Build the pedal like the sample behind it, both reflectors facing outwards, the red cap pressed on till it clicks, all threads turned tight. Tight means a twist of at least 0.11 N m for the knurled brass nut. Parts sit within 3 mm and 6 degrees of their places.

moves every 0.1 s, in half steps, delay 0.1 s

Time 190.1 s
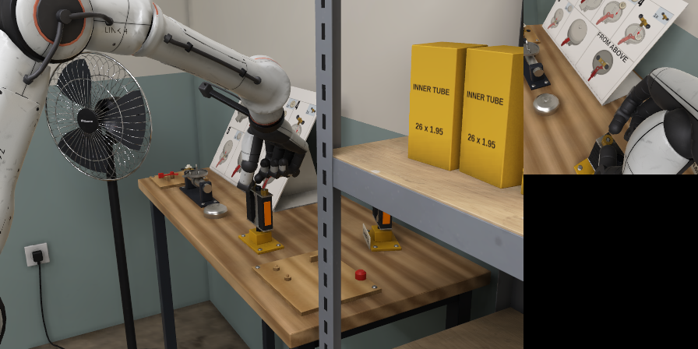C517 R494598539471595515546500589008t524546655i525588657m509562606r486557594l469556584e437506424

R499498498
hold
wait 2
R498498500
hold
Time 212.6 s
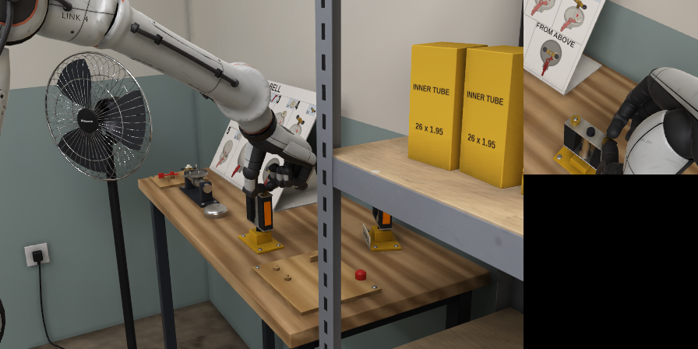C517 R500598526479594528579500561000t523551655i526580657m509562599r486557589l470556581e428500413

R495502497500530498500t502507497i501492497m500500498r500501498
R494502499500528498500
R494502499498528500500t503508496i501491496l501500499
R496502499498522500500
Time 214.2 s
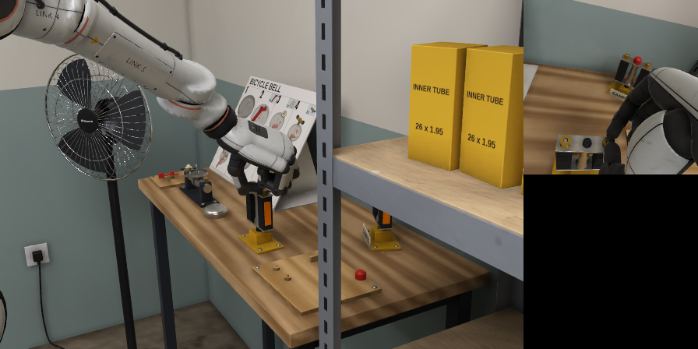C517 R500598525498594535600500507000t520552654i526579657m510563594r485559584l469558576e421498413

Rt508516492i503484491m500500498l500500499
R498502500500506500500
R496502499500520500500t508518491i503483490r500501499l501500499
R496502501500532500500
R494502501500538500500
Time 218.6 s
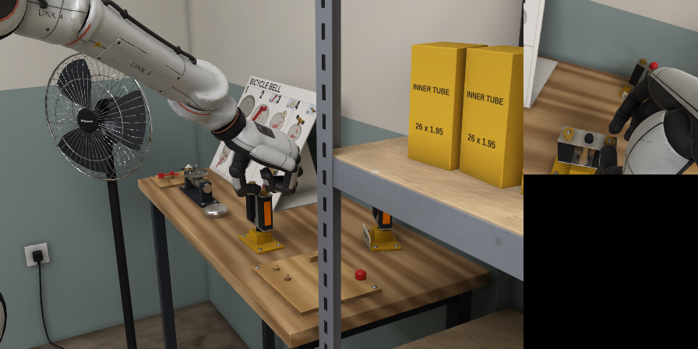C517 R500598526491594533596500528008t524546655i525588657m509562605r486557594l470555584e422498412

R502496499500470500500
R502498499502472500500
R503498497502472500500
R502498499502472500500
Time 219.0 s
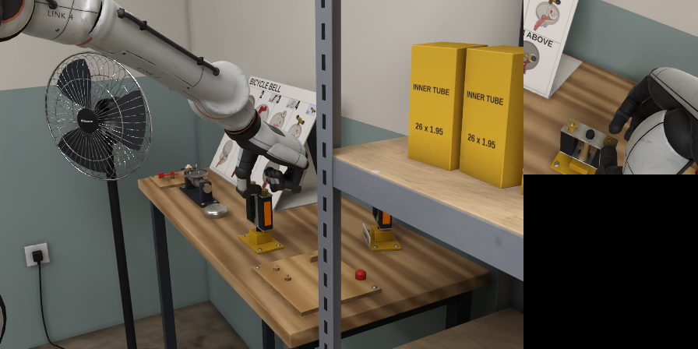C517 R500598526484594530587500549008t524546655i525588657m509562605r486557594l470555584e424499412

R502498500502470500500
R502498500500468502500
R500496500500470502500
R500498498502482500500
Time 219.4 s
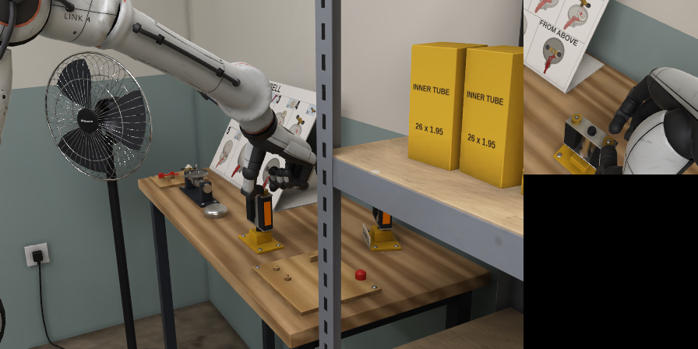C517 R500598526477594525574500568008t524546655i525588657m509562605r486557594l470555584e428500413

hold
R499498498
Rt501504500i501495499
Rt501505500i501494499
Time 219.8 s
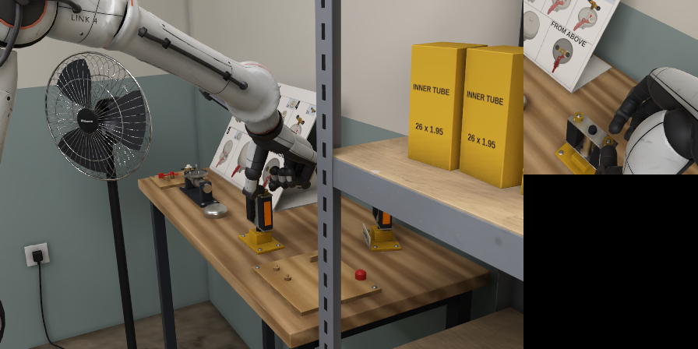C517 R500598526476594524570499571007t524546655i525588657m509562605r486557594l470555584e430500414

hold
Rt500503500i500495500
Rt500498500i500495501
hold
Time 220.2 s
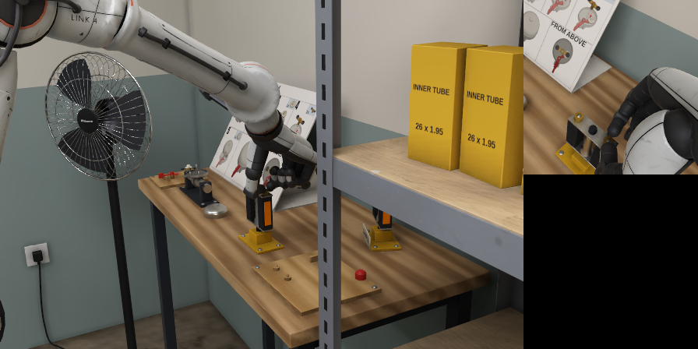C517 R500598526476594524570500571000t524550655i526581657m509562605r486557594l470555584e430500414

Rt500501499i500499499
Rt501505498i501497497m500500498r500501498l500500499
Rt500506498i501496497m500500497r500501497l500500498
Rm500500496l500501497
Rt500504499r500500498
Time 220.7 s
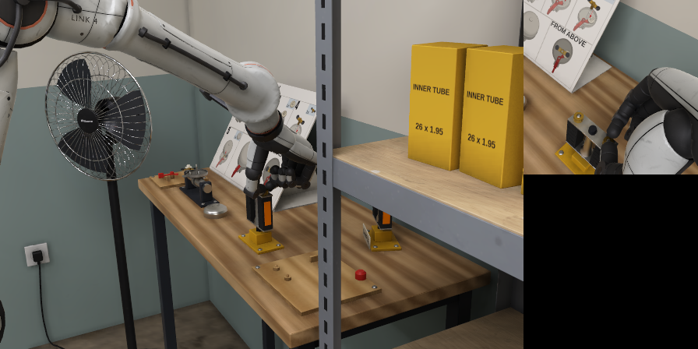C517 R500598526476594524570500571000t525550654i526580656m509562603r486558591l470556583e430500414

hold
hold
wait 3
R499500498500512500500
R497500495500524500500
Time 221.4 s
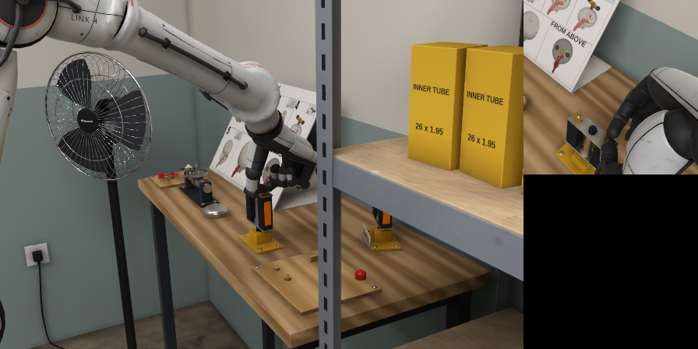C517 R500598526476594525571500570000t525550654i526579656m509562601r486557590l470556581e430500414

R497498495500528500500
R497498497500528500500
R497500497500528500500
R495500497500528500500
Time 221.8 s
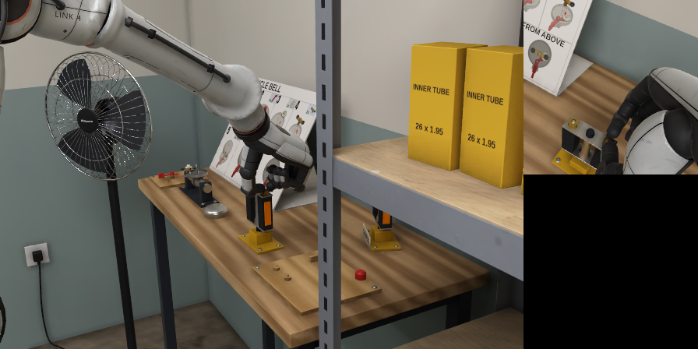C517 R500598526481594529584500554000t523551654i526580656m509562601r486557590l470556581e426499412

R495500497500528500500
R496500499499526498500t502505498i500495498m500500498r500501498l501500499
R496500499499516498500
R498500500t503506498i501494498m500500498l500500498
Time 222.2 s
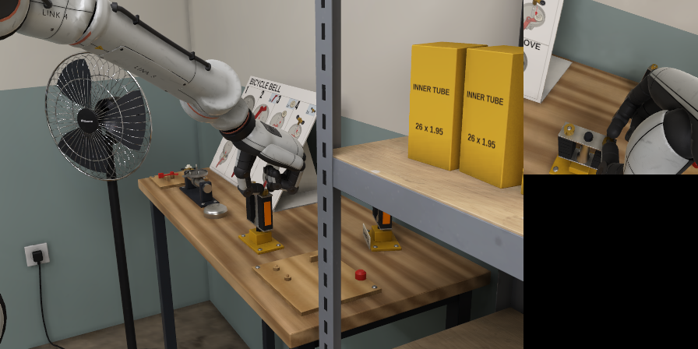C517 R500598526488594532593499536000t523551654i526580656m509562600r486558589l470556581e423498411

hold
Rt503508497i501493497m500500498r499500498
R498500500500502500500
R496500499500514502500t503509496i501492496l501500499
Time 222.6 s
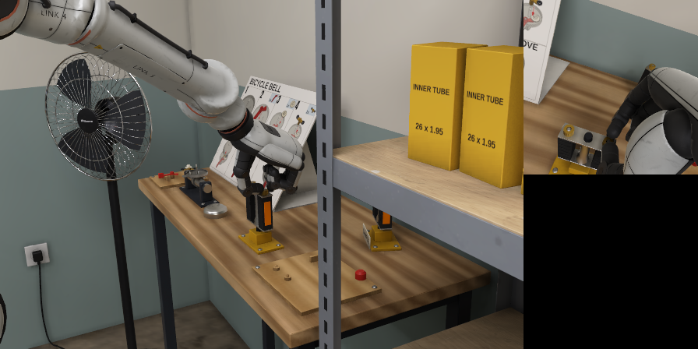C517 R500598526489594533594499535000t523551655i526580657m509562598r486558587l469557579e423498411

R494500499500528502500
R494500499498534500500t504510495i502491495m500500498r500501499l501501499
R494500499498536500500
R496500499500526500500t505511495i502490495r500501498l500501499
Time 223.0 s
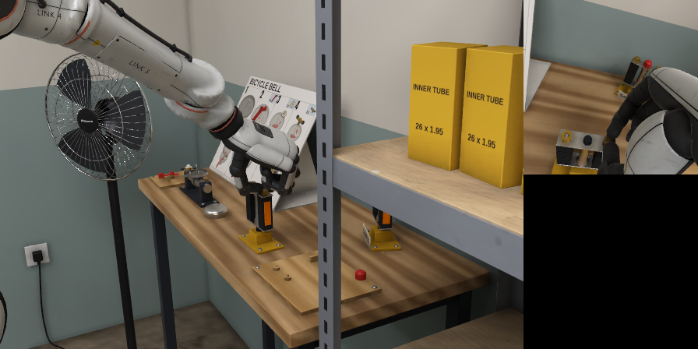C517 R500598525495594534599500515000t522551654i526580657m510562597r486559586l470557578e422498412

hold
Rt506512495i502489494m500500499l500500499
hold
Rt506513494i502487493m500500498r500500498l501500499
R498500500500514500500
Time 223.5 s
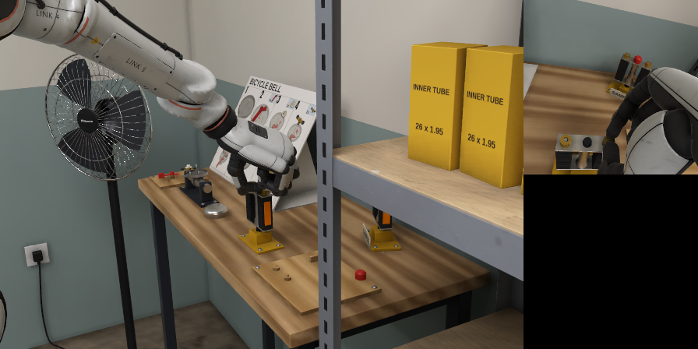C517 R500598525498594535600500507000t522552654i527580657m510562595r486559585l469558577e421499414

R496500499500528500500t506514493r500501498l501500499
R496500501498536500500
R496500501498538500500t507515492i503486492m500501499l500501499
R496500501500526500500
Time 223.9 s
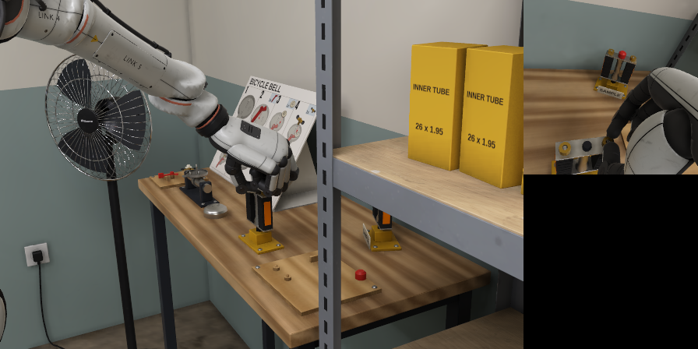C517 R500598525505594534599500486000t521552654i526580657m510562594r486560583l469558576e421499416

Rt507517492i503485492m500501498r500501499l500501499
Rt508517492i503484491
hold
R500498500500500500500t507518491i502483490m500500499r499500498l501500499
